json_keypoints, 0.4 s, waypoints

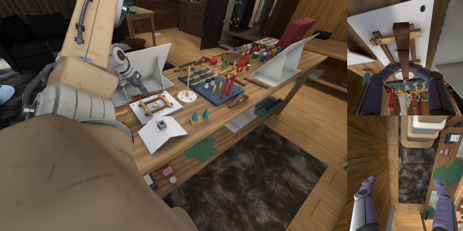R 367 -177 304, 0 0 -100, 0 100 0, 126, tips 0 -74 146, 0 74 147. L 299 639 101, 45 -7 -89, 18 98 1, 12, tips 0 14 145, 0 -14 146. Base. Head 55 45. Camera 73 69 536, 40 58 -71, 82 -57 0
{"right": {"points": [367.4, -177.2, 424.2, 367.1, -250.2, 304.2, 367.2, -104.1, 304.3], "thumb": [0.0, -74.4, 146.1], "index": [0.0, 73.6, 146.7]}, "left": {"points": [245.4, 647.5, 207.9, 302.2, 655.1, 101.2, 296.6, 623.7, 100.8], "thumb": [0.0, 14.0, 145.1], "index": [0.0, -14.5, 145.8]}, "base": [0.0, 0.0, 0.000], "head": [0.961, 0.786]}

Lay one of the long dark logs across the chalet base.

{"right": {"points": [367.4, -176.7, 424.2, 367.1, -249.9, 304.3, 367.2, -103.8, 304.2]}, "left": {"points": [267.5, 662.7, 164.5, 327.6, 671.9, 60.6, 327.1, 651.9, 60.4], "thumb": [0.0, -1.8, 137.4], "index": [0.0, 9.6, 133.8]}}
